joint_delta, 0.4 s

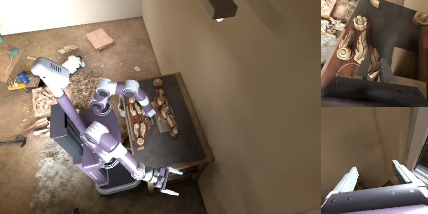R joints 48 -18 36 116 -51 -27 -135, 413 -466 1196, 82 -39 -41, -47 -87 -11, 94. L joints -20 28 45 91 -49 48 -20, 370 210 891, -7 62 -78, 99 12 0, 30. Torso joints 737. Base. Camera 252 -675 2302, 15 52 -84, 97 -25 1

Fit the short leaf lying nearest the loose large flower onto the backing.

L497523508483488491514470 B500500500
